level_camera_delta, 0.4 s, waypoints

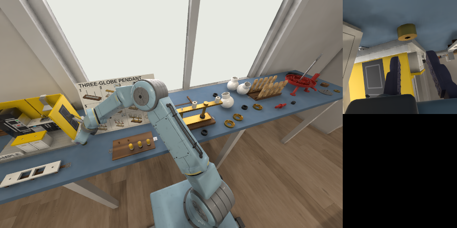R -484 517 375, -71 71 -5, 7 0 -100, 36. Base. Camera 1430, 0 69 72, 100 0 0

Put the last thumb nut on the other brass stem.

R498536500500488501500
